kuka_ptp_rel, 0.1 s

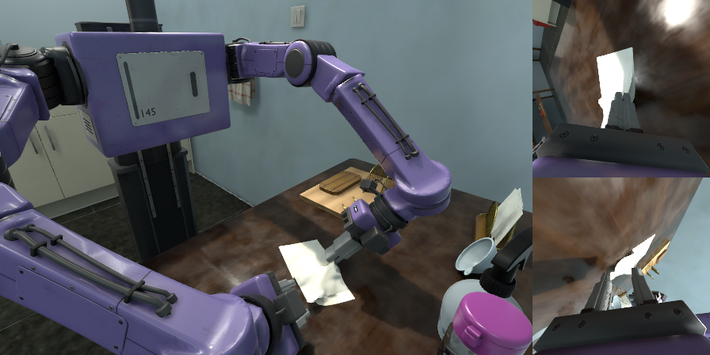R joints 74 27 86 57 -15 -81 -30, 570 -54 54, -23 78 -59, -80 19 57, 36. L joints 98 -5 5 45 52 -99 -19, 543 98 35, -49 -37 -79, 58 53 -61, 2. Torso joints 690. Base. Camera 757 -278 419, -66 60 -45, 68 73 -1

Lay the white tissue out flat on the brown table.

R: PTP_REL {A1 1.21, A2 -0.51, A3 0.28, A4 -0.79, A5 -0.78, A6 -2.80, A7 -2.86}
R: GRIP(44.4)
L: PTP_REL {A1 3.76, A2 -2.67, A3 -1.21, A4 3.98, A5 -0.34, A6 2.59, A7 0.64}
L: GRIP(0.0)
SET_torso({t1 -0.8})
